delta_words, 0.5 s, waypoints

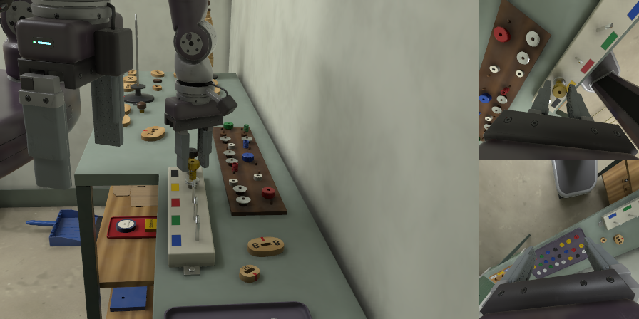R -136 178 422, 0 100 0, 20 0 98, 94. L -68 363 837, -1 100 0, -85 -1 -53, 33. Base. Camera 442, 2 39 92, 100 -5 0

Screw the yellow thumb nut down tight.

R right 0 L right 0 ccw 7 close 15 B500500500
